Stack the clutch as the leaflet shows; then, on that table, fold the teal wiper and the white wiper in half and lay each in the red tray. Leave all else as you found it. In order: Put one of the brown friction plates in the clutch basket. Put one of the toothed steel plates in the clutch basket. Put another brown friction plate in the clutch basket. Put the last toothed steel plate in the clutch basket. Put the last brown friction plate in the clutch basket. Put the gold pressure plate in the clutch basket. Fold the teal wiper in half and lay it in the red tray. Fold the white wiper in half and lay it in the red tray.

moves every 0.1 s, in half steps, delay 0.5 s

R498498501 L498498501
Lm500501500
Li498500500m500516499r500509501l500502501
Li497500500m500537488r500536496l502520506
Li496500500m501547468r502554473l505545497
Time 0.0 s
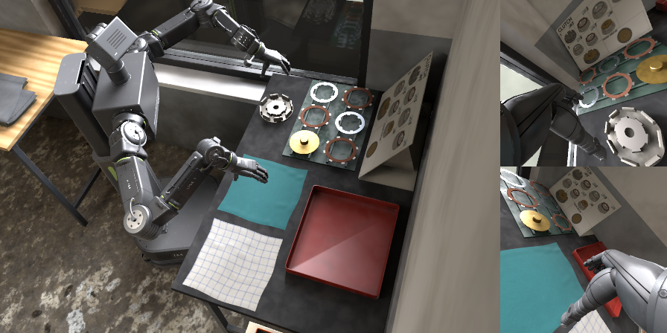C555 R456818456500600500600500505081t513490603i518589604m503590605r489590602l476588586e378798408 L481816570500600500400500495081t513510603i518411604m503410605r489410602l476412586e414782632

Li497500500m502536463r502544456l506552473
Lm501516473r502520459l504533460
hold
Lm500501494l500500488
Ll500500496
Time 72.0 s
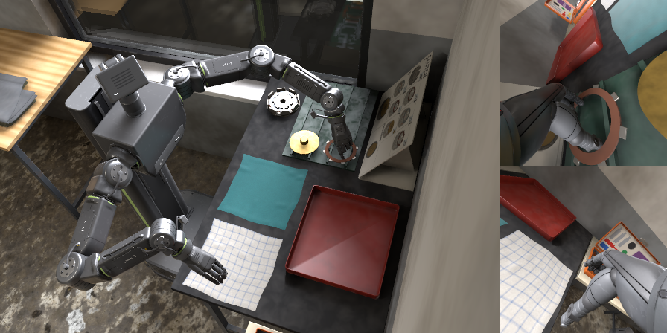C555 R426818378500600500591500458081t513490603i518589604m503590605r489590602l476588586e335798372 L536855504514599501488500599045t512500606i512421607m505463563r492466556l482467550e469793564

Lt501516495i500484495
Lt501517494i500483494
Lt501517495i500482494
Lt502517495i500481492
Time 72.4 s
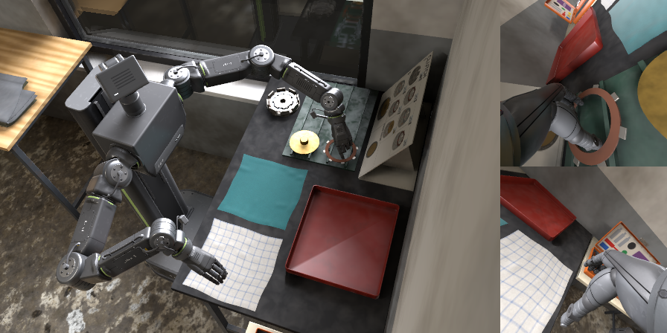C555 R426818378500600500591500458081t513490603i518589604m503590605r489590602l476588586e335798372 L536855504514599501488501599046t512501606i513421607m505463563r492466556l482467550e469792564

Lt503517496i500480492
Li500479491
L496486501i500478490
L496468501t502517495i500477490
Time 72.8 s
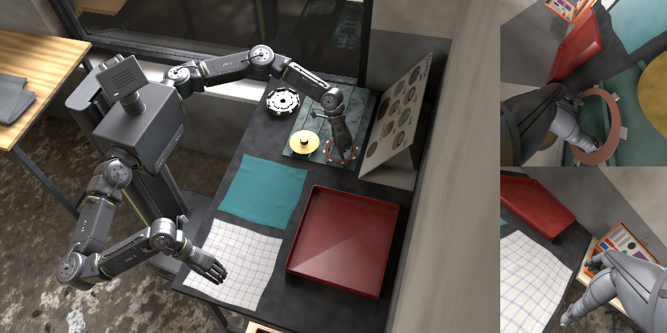C555 R426818378500600500591500458081t513490603i518589604m503590605r489590602l476588586e335798372 L536855504514599501488501599045t513500605i513421607m505463563r492466556l482467550e469793564

L493446509i500477489e497468516
L483426523500502500500t501519494i500476489e490454531
L463430551500506500500t502521494i500477489
L438450583500512500500i500477488
L417474609500516500500t503522494i500477488
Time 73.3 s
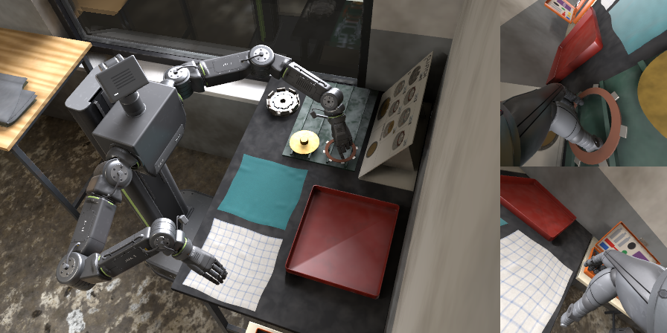C555 R426818378500600500591500458081t513490603i518589604m503590605r489590602l476588586e335798372 L536855504514599501488500599045t514499605i513420606m505463563r492466556l482467550e469792565

L408490625501518502500t501523494i500476488
L402498632501520502500t501523494i500476488
L400500632501520502500t501524493i500476487
L400498632501520502500i500475487
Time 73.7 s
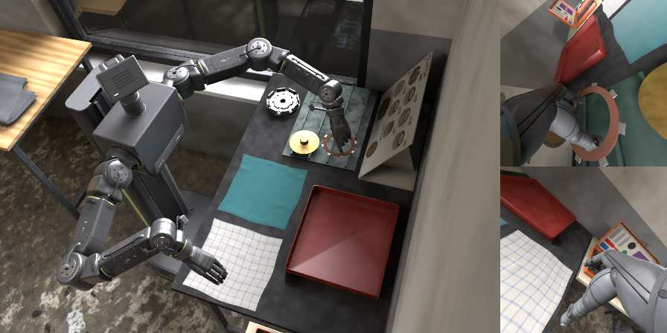C555 R426818378500600500591500458081t513490603i518589604m503590605r489590602l476588586e335798372 L533845508515599501490500599044t515497605i513417606m505463563r492466556l482467550e466785574

L400498632501520502500t501525493
L400498632501520502500
L400500632501520502500t500526492i500475486
L404500627501520502500t501527492i501474486
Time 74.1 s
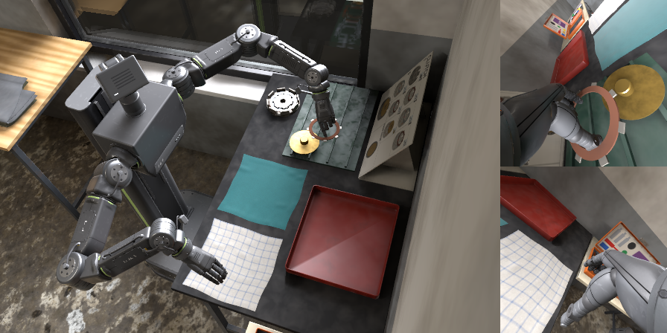C555 R426818378500600500591500458081t513490603i518589604m503590605r489590602l476588586e335798372 L517843530515599500500500600043t514496605i513417606m505463563r492466556l482467550e453786594

L412500618501518502500e404516546
L425504600501516502500t501528491e419514535
L439512581501512502500t500528491e438514524
L455522560t500529490i501473485e455510516
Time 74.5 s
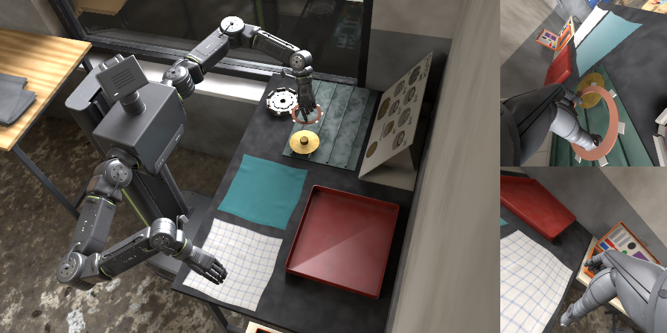C555 R426818378500600500591500458081t513490603i518589604m503590605r489590602l476588586e335798372 L504843548515599499510500600043t514496605i512417606m505463563r492466556l482467550e436788608

L468532543t500529490i500472485e471510508
L479530526501502502500t499530489
L488522515t501531488
L494512506t502532487i501471484
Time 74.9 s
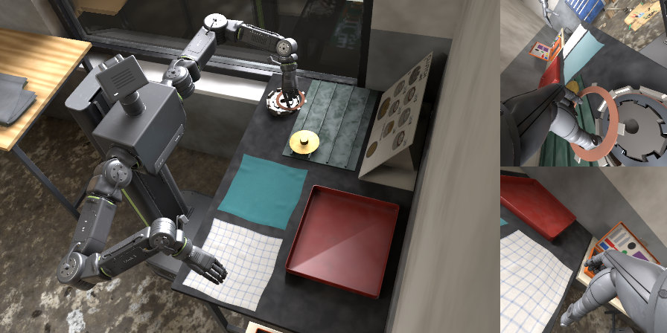C555 R426818378500600500591500458081t513490603i518589604m503590605r489590602l476588586e335799372 L491843566515599497519500598044t513497605i513417606m505463563r492466556l482467550e422791615

Lt502532486
Lt502533485i501470484
Lt502534484i502469483
Li502469483
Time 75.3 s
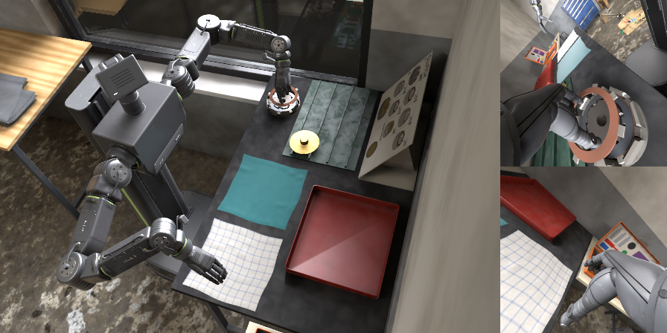C555 R427818378500600500591500458081t513490603i518589604m503590605r489590602l476588586e335798372 L486847572514599497521500598045t511498606i512418606m505463563r492466556l482467550e418792616

hold
Li502468483
hold
hold
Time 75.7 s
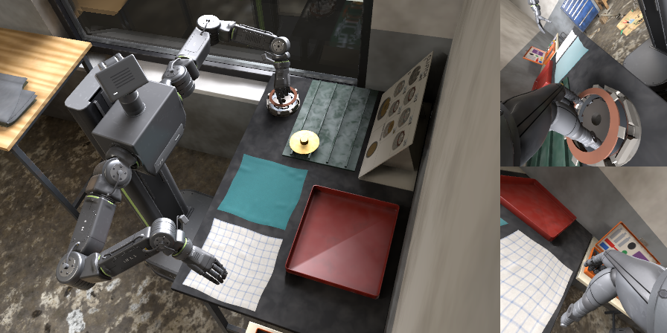C555 R426818378500600500591500458081t513490603i518589604m503590605r489590602l476588586e335798372 L486849573514599497521500598045t510499606i512419606m505463563r492466556l482467550e418792616

L497498499t502533485
Lt502533485i501468482
hold
hold
